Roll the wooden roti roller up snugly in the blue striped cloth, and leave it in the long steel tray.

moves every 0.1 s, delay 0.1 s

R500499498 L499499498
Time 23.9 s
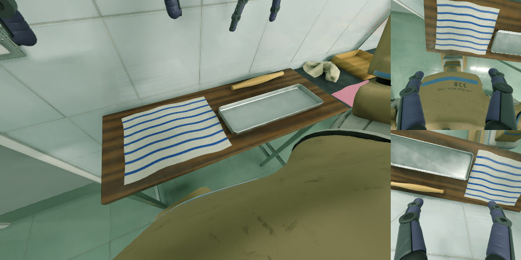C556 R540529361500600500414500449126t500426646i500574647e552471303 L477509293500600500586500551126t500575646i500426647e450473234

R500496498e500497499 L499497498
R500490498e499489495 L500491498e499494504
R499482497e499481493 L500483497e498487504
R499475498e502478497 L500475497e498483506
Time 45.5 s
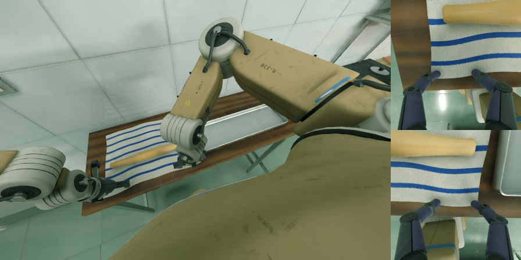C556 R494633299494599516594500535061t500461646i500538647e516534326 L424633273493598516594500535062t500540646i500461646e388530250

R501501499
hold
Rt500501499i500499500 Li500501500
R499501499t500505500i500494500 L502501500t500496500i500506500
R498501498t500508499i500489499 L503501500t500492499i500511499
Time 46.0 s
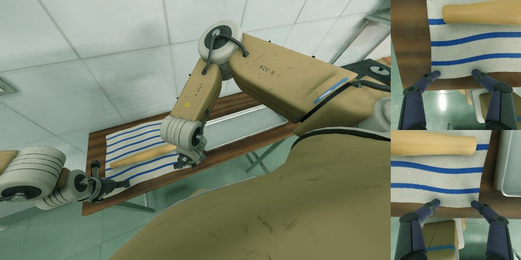C556 R494634299495598516594499535061t500461646i500538646e515534326 L423633273493598516594501535062t500540646i500461646e388530250

R498501498t500509499i500487499 L504501500t500491499i500513498
R498501498t500509499i500488499 L504501500t500491499i500512499
R498501498t500509499i500490499 L504501500t500491499i500510499
R498501498t500509499i500492499 L503501500t500491499i500508499
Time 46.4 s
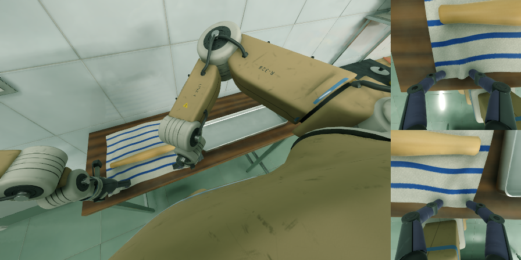C556 R492634298494599516594500535043t500467645i500527645e515535326 L425634273494598517594500535043t500533645i500473645e389530251

R499501498t500509499i500493499 L503501499t500491499i500507499
R499500498t500509499i500494499 L503501499t500491499i500506499
R499500499t500509499i500495499 L503501499t500492499i500505499
R499501499t500508499i500495499 L502501499t500492500i500504500
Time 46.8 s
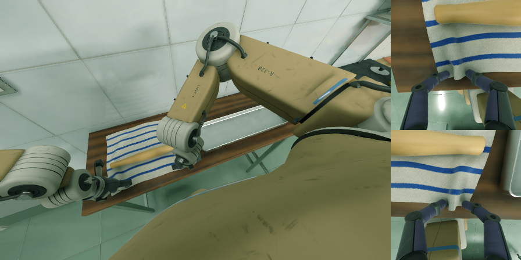C556 R491634297493599516594501535028t500474645i500519644e514535325 L426634274495598517594499535029t500526644i500481644e390531251

R500501499t500508499i500496500 L502501499i500504500
R500501499t500507499i500496500 L502501499t500493499
R500501499t500507499i500497500 L502501500t500493499i500504500
R500501499t500507499i500496500 L502501500t500493499i500504500
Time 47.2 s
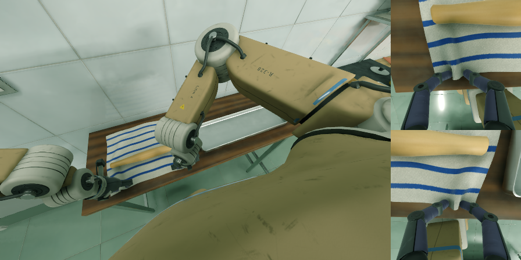C556 R490634297493599516594501535019t500479645i500514644e513535325 L427634274495598517594499535020t500522645i500485644e391531252

R500501499 L502501499t500493499i500504499
R500501498t500506499i500497499 L502501499t500493499i500504499
R499501498t500506499i500497499 L503501500
R499501498t500506499i500497499 Lt500494499i500503500
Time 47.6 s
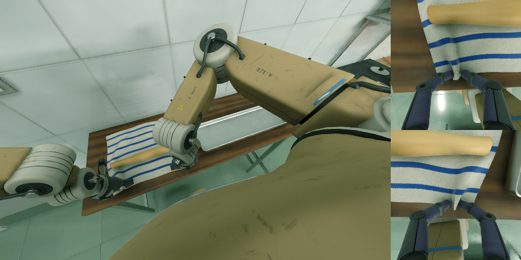C556 R488634297493598516594501535011t500483644i500511643e513535324 L429634275495598517594499535011t500517644i500490643e392531253

R500501498 L502501499i500503500
R500501498t500504500i500498500 L502501499t500495500
R499501498t500504500i500498500 L503501499i500503500
R499501498i500498500 L503501499t500496500
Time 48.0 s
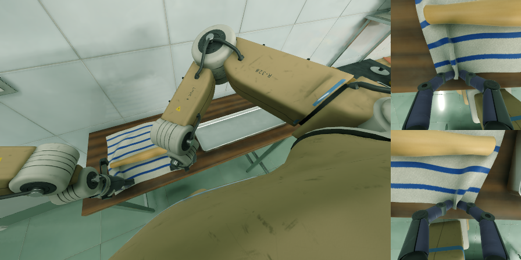C556 R487634296493598516594501535005t500487643i500508643e512535323 L430634275495598517594499535004t500513644i500492643e393531254

R499501498t500503500i500497500 L503502500t500496499i500503499
Rt500503500 Lt500496500i500504499
R500501498i500497499 L501501499
Ri500496499
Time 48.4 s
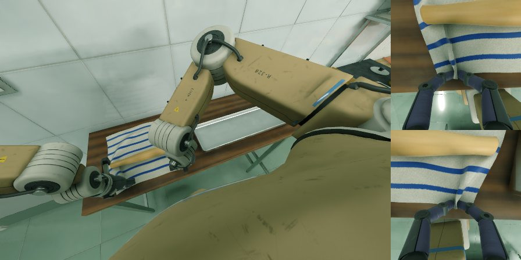C556 R487634296494598516594500535001t500490643i500507643e511535323 L431634276494598517594499535001t500510643i500493644e394531255

R501499499t500502500 L501500499i500505498
R501497499 L501498499t500497499i500506498
R501494499t500503500 L500495499
R501491499i500497499 L500491499
